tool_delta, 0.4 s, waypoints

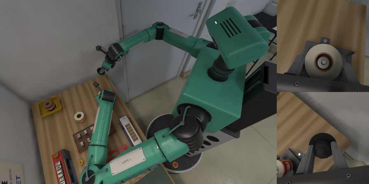R -242 684 632, -57 82 4, 12 4 99, 32. L -237 778 485, -37 76 54, 82 0 57, 57. Base. Camera 823, 1 83 55, 100 -1 0

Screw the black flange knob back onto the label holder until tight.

R500500500500500500489 L493501507500500500494
